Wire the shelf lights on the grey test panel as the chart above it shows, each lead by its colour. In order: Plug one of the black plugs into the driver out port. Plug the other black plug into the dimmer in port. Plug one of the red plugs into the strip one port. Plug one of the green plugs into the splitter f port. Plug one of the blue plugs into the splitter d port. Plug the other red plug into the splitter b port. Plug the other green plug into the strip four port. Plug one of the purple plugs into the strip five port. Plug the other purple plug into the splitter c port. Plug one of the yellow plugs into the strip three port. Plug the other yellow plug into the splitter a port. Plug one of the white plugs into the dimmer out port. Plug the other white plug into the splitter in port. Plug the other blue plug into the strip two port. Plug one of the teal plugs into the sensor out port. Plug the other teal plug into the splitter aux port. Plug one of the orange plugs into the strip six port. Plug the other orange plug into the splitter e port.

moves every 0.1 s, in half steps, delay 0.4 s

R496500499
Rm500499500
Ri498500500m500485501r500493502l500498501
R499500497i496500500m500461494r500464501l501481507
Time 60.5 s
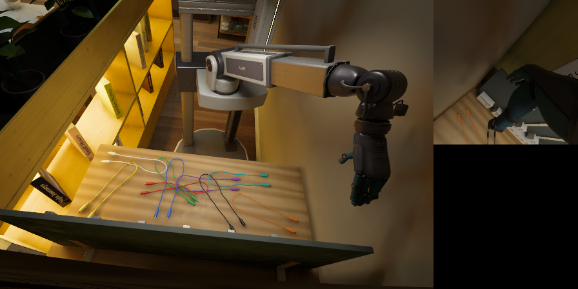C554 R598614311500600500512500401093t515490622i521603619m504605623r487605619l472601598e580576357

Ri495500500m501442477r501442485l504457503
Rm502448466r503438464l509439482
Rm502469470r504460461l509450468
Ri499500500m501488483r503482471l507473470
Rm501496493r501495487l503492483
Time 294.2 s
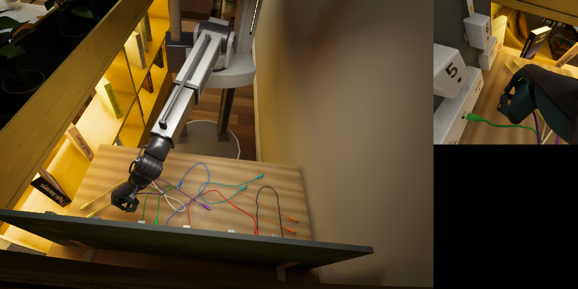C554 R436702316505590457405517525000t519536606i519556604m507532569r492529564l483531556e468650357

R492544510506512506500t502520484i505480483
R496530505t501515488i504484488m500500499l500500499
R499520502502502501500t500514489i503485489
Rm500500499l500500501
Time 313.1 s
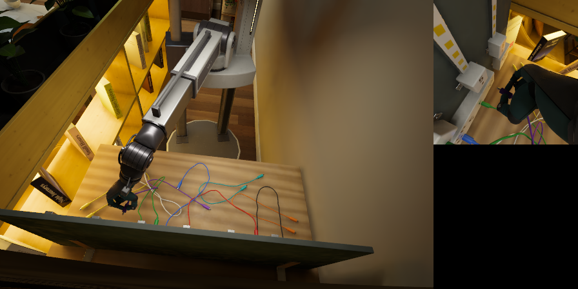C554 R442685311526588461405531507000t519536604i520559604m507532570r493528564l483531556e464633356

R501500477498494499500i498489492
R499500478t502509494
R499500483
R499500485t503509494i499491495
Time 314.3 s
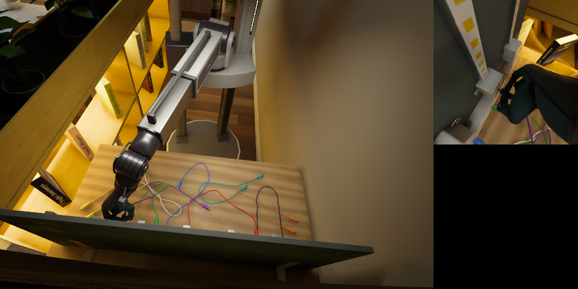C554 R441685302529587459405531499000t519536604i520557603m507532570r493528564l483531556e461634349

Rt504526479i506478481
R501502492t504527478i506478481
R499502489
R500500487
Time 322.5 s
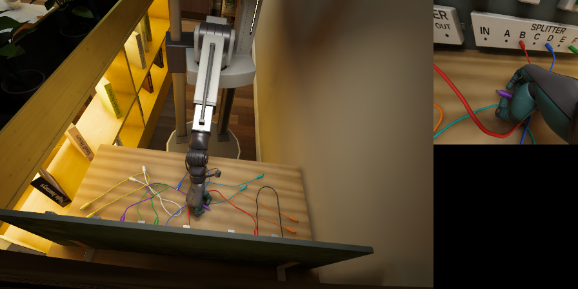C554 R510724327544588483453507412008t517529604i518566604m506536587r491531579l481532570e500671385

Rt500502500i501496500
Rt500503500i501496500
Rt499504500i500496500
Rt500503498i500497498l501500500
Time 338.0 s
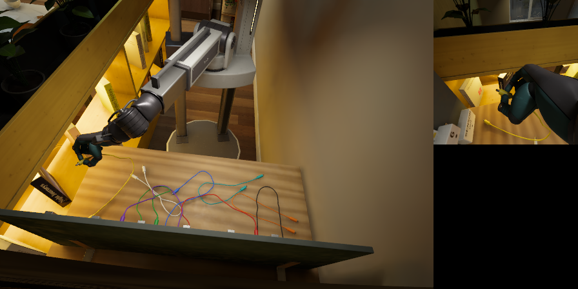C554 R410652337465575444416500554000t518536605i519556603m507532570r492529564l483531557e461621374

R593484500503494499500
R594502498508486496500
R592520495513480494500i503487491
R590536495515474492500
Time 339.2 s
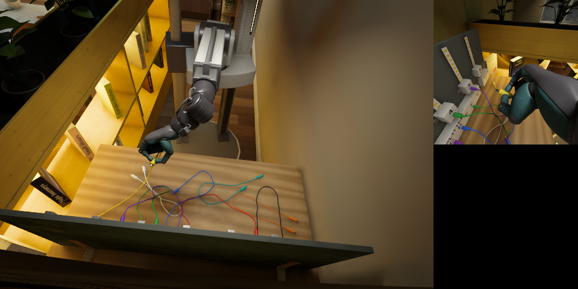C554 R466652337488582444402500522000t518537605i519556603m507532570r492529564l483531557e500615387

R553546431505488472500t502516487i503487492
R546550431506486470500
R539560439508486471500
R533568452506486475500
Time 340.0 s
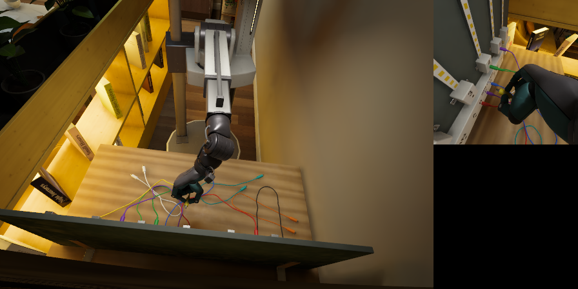C554 R493675313515585450403523511000t518537605i519557603m507532570r492529564l483531557e513627364

R496504486
R497500495
hold
hold
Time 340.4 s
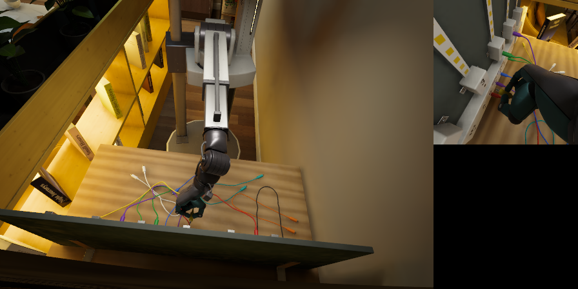C554 R497685305524584452405531507000t518537605i519557604m507532570r492529564l483531557e511634356

R499498491504498499500t502520483i504483488
R498498482509494499500t502521482i504482487
R497498478509494499500
R496498480504496499500t503521481
R498500482
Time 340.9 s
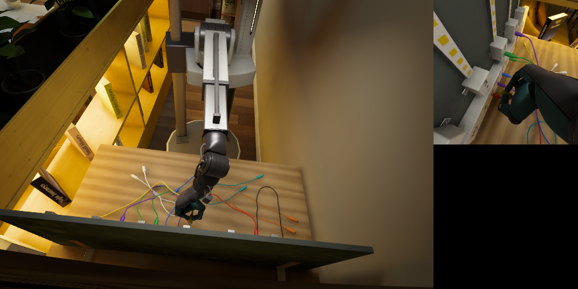C554 R496685304524584452405531507000t518537605i519557604m507532570r492529564l483531557e511635354

R499500485
R499500485
R496500486
hold
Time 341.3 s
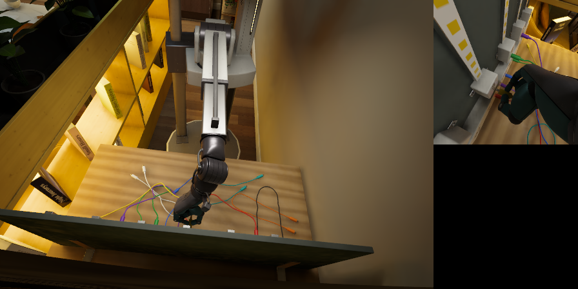C554 R496685299526586457405531505000t518537605i519557604m507532570r492529564l483531557e509633348

R498502493
hold
hold
hold
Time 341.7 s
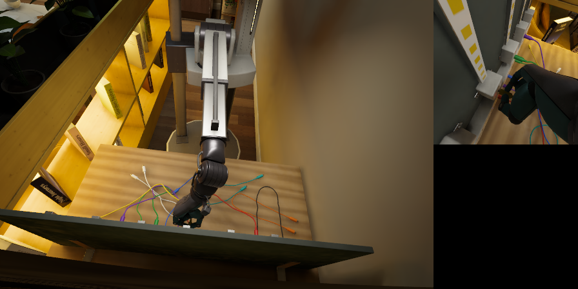C554 R496684297526586457405531504000t517537605i519557604m507532570r492529564l483531557e509633346

hold
hold
hold
hold
R498502493t503524476i505478482
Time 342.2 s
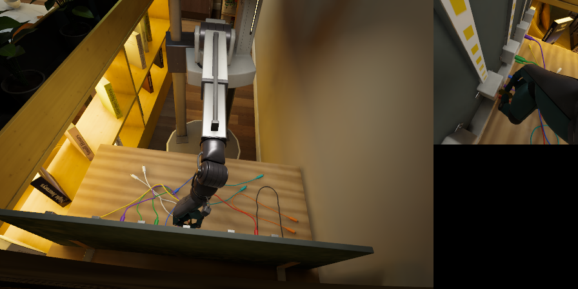C554 R496684297526586457405531504000t517537605i519557604m507532570r492529564l483531557e509633345

R499502491t504525475
R499502489i505477481
R499504489
R498504487
R499504485
R498504482
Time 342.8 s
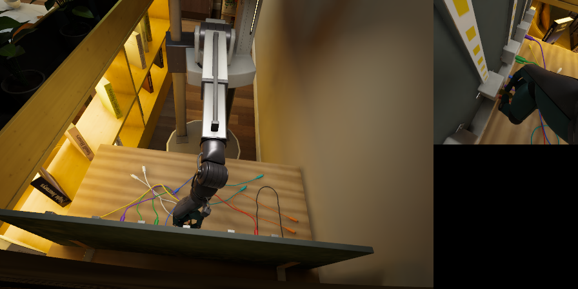C554 R496684296526586457405531505000t517537605i519557604m507532570r492529564l483531557e509633345

R498504480t505525479i506477478
hold
hold
R499504489
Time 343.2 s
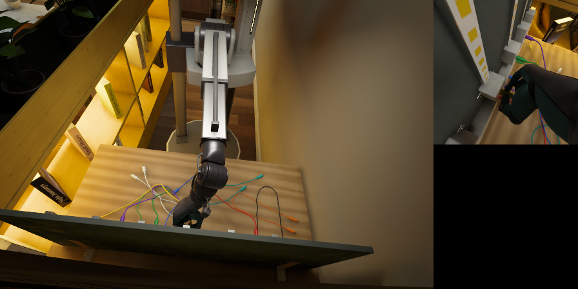C554 R496684296526586457405531505000t516537604i519557604m507532570r492529564l483531557e509634344

R499504496
R498504499
R499504502
hold
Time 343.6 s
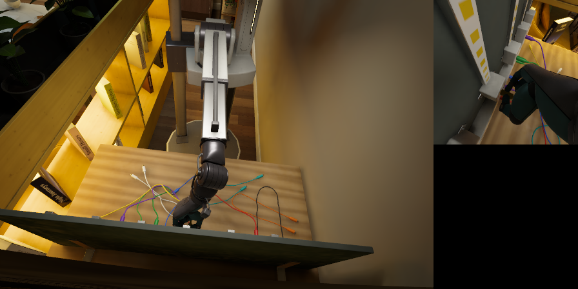C554 R496684296526586457405531505000t515537604i519557604m507532570r492529564l483531557e509634343

hold
hold
Rt504520484i505481484
Rt501508496i501493496r500500499
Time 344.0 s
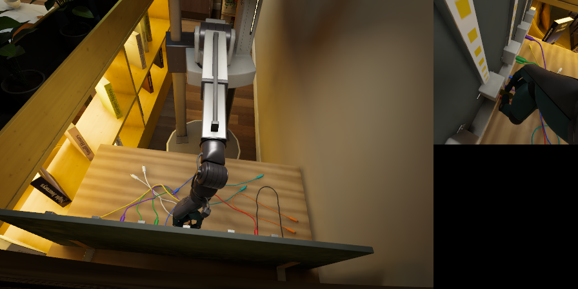C554 R496684296526586457405531505000t516537605i519557604m507532570r492529564l483531557e509633345

Rt500499500i500501500r500501500l499500500
Rr499500500l499500500
Rt500499500r500499500l501500500
Rt500499499i500501500r500499500l501500500
Rt500497500i499503501
Rt500493501i499508502m500501505r500500503l500500502
Rt500489501i498511502m500501509r500501506l500501505
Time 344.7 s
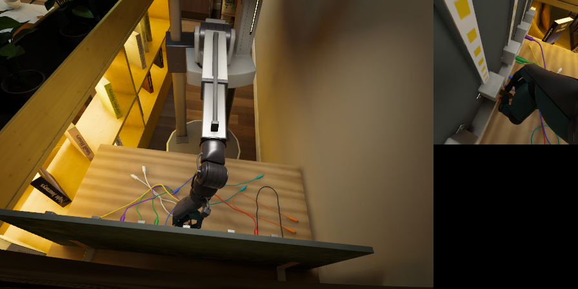C554 R496684296526586457405531505000t516536605i519558604m507532570r492529564l482531557e509633345

Rt501493501i499507501m500501506r500501506l500501510
Rt501499499i500502500m499502511r499502508
Rt501503498m499503508r499501505l500500505
R498498499m499503508l500500502
R494492504t500501499m500501503r500501503l500501502
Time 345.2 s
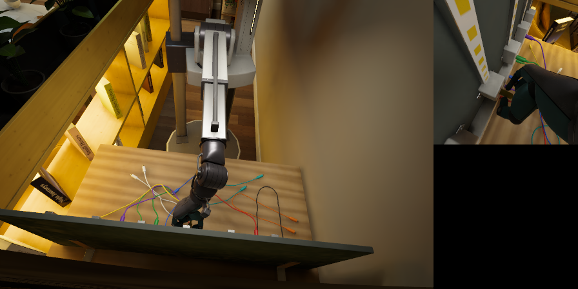C554 R496685296526586457405531505005t516529606i518565605m507533574r492528567l483531558e509634345

R488484511m500501502l500501502
R473474525501502503500l500501502
R454468537501506504500r500501501l500500504
R429472548499508508500l500500503
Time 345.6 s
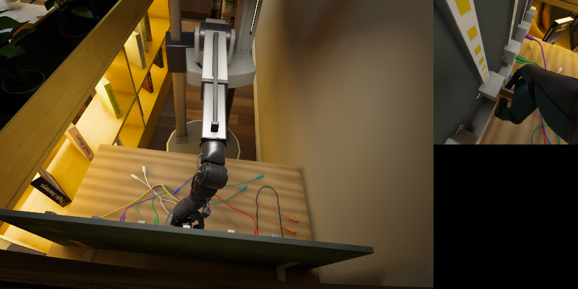C554 R496685296526586457405531505008t517528604i518568606m506536585r491530575l482531566e509633345

R411478557499510510500l500500502
R402484558499512510500
R400490557501512511500
R397494554500512513500
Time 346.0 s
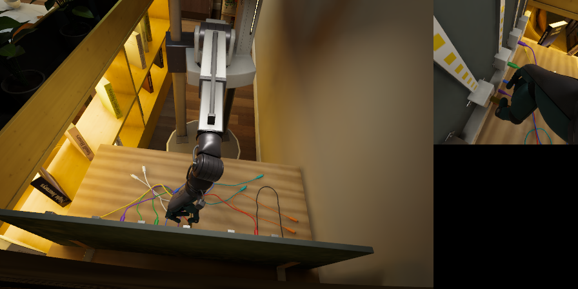C554 R490679301524587457405529507008t517528604i518567606m506536586r492531577l482532568e505629350

R397496550500512513500
R393502542500512513500
R390508537502514513500
R391518529502514511500
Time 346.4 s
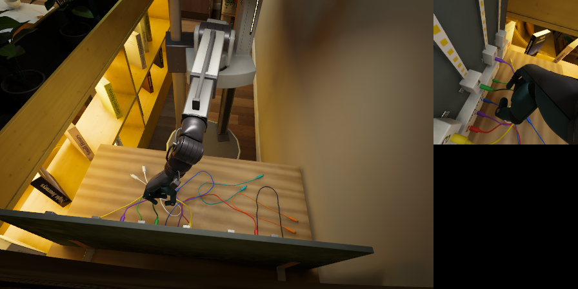C554 R469675314514588455404522514008t517528604i518567606m506536586r492531578l482532570e492627361

R394530519501512511500
R400546508500512513500
R408560498501512511500
R420572488501510509500
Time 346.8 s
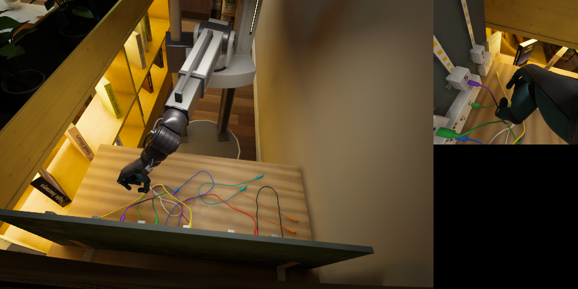C554 R445676324502589454404514523008t517528604i518567606m506536586r492531578l482532570e478629368

R429580480501508509500
R439582475502508507500
R449578470501506504500
R463568473501504504500
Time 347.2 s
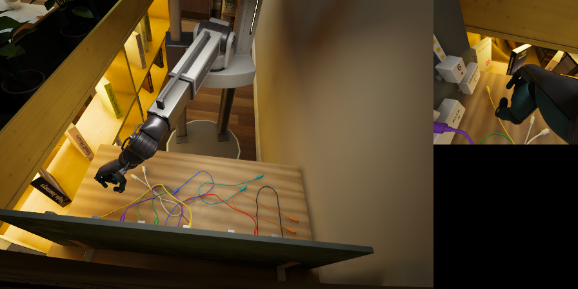C554 R422685327491589455405506531008t517528604i518567606m506536586r492531578l482532570e463639368

R474554477
R487538483
R496522488
R500510494
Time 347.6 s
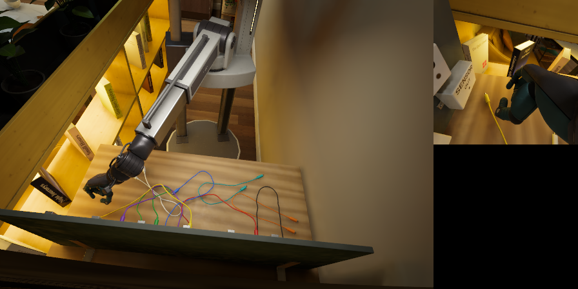C554 R408702323485589456407502536008t517528604i518567606m506536586r492531578l482532570e452655360

hold
hold
hold
R498514489497504503500t500496500i499503500
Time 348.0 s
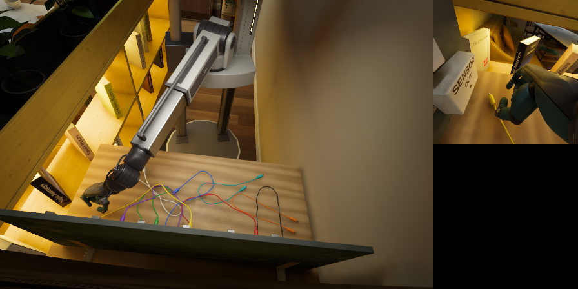C554 R404711319483588457407500537008t517528604i518567606m506536586r492531578l482532570e449663356

R493532477492506504500i499504500
R491540472493504502500t500496500
R492542474495504503500
R492538478
R493530483
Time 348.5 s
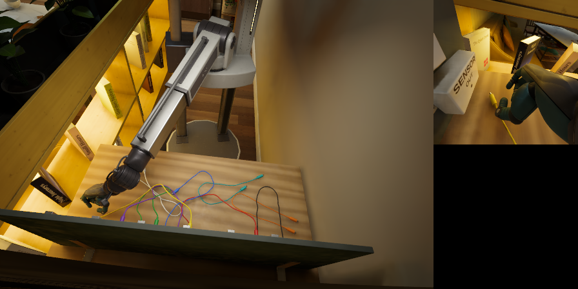C554 R404713318482588456408500538009t517528604i518568606m506536586r492531578l482532570e449665355

R497522491
R499516497
R500508500
hold
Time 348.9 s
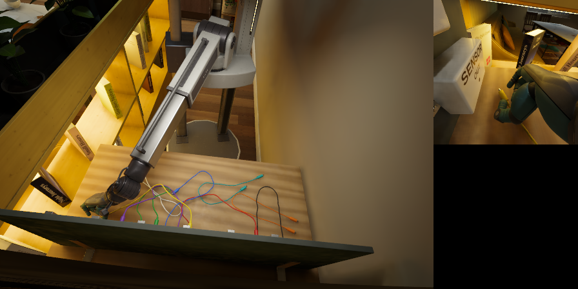C554 R402720313479586453409500541015t517524604i517571606m506537586r492531578l482532570e448674350

hold
Rt500503500i500497501
Rt500505500i500496500
hold
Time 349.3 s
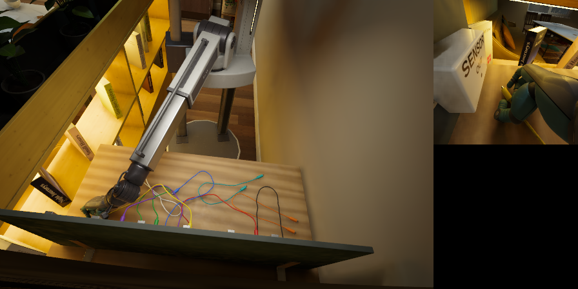C554 R401724311478586453409500541014t517524604i518571605m506537586r492531578l482532570e447676348

Rt500504500i500496500
Ri500496500
hold
Rt499502500i500496500
Rt499503500i500496500
Ri500496500
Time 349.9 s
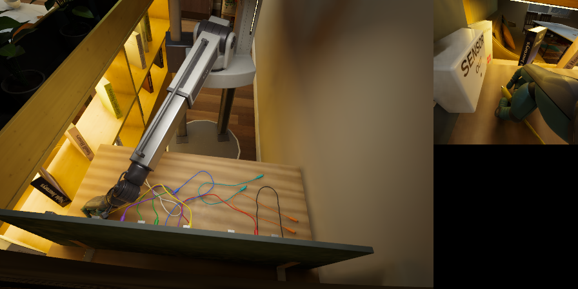C554 R401724311479586453409500541008t518528604i518567604m506537586r492531578l482532570e447677348

Rt499503500i500496500
Rt500499500i500499500
Rt500502499i501498499m500499499r500499498l501500499
Rt500504498i501496498m500498496r500499496l501499496
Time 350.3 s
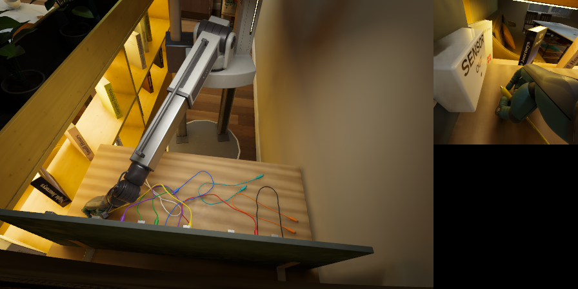C554 R401725311479586453409500541004t518531604i518563604m506537586r492531578l482532570e447677348

Rt500506498i501496498m500498496l502499496
Rt500505498i501494497m500498496r500499496l502499496
Rt500506499m500498496r500499496l502500496
Ri501494498m500499496r500499496l501499496
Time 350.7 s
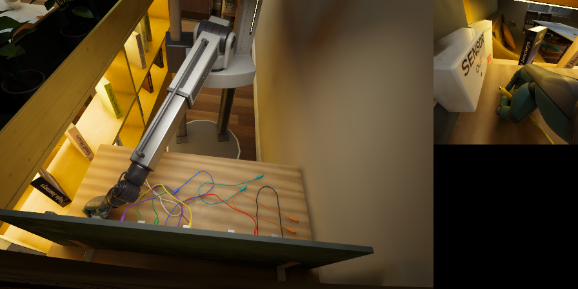C554 R401725311479586453409500541002t518531603i519560604m506536586r492531578l482532570e447677348

Rm500499496r500499496l501499496
Ri501494497m501499496r500499496l500499496
Rt500509496i501489494m501499496r500499496l500500498
Rt501515491i503484489m500499496r500499496l500501499
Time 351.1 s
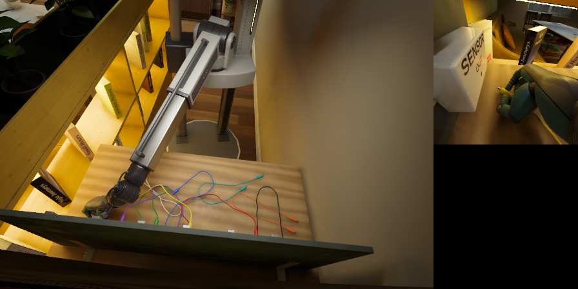C554 R401725311479586453409500541000t519535603i519559603m506534581r492530574l484531565e447677348

Rm500499496r500499496l500501499
Rt501517491i504484489m500500496r500500496l500501498
hold
Rm500500497r500500497
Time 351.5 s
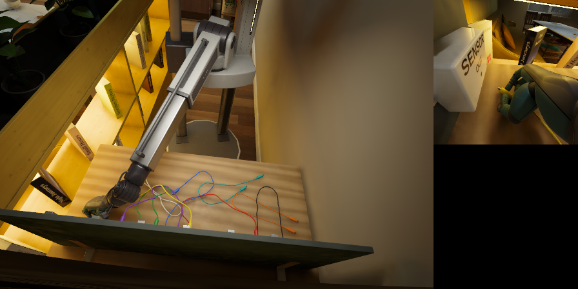C554 R401725311479586453409500541000t519536603i519559604m507533576r492529569l484530560e447677348

hold
hold
hold
hold
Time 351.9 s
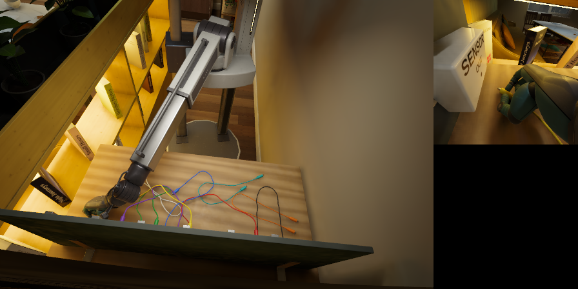C554 R401725311479586453409500541000t518536603i519558603m507532572r492528566l483531557e447677348

R501496504
R501488511
R501470522t502515491i503486490r500501498
R504452531t503510494i502490494m500500499l500500499
R507438541500498500500t503507496i502493496
